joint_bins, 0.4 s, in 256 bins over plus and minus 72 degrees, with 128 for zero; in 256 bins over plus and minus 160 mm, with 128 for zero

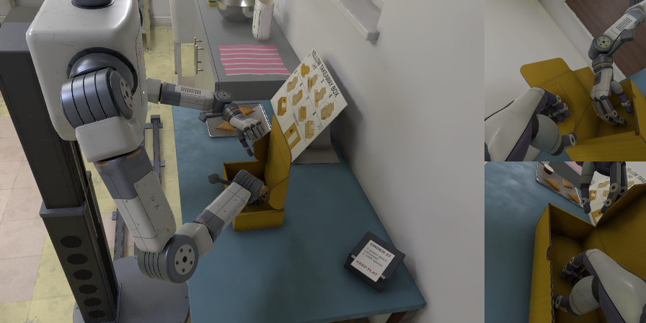R joints 17 24 -55 93 38 -47 -17, 414 -10 818, 1 1 -100, 45 89 1, 29, tips 15 25 125, 21 68 125, 4 69 125, -13 69 121, -27 71 109. L joints -6 24 -7 89 110 -55 -96, 452 138 919, 33 -63 -70, -33 62 -71, 27, tips 15 -25 125, 21 -69 126, 4 -67 125, -13 -69 122, -28 -71 109. Torso joints 864. Base. Camera 196 -827 1761, 17 73 -67, 99 -15 8

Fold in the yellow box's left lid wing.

128 128 128 128 128 128 128 35 128 129 128 128 128 128 128 128 128 128 128 128 128 128 128 114 119 129 143 117 159 133 78 128 128 128 128 128 128 128 128 128 128 128 128 128 128 128 128 128 128 128
